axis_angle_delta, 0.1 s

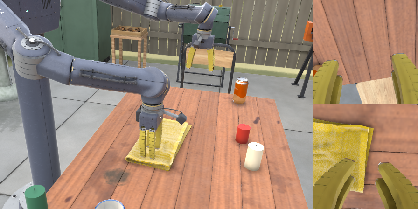R 738 -192 802, 0 0 -100, 20 -98 0, 37. L 700 351 923, 0 -1 -100, -99 -16 0, 81. Camera 1113 -926 1370, -40 81 -44, 89 46 4

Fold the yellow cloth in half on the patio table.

right position: -0.1 -0.1 -0.9; rotation: -0.02 0.13 -0.99 2.8; gripper: 3.5
left position: 0.0 0.0 0.0; gripper: 8.0
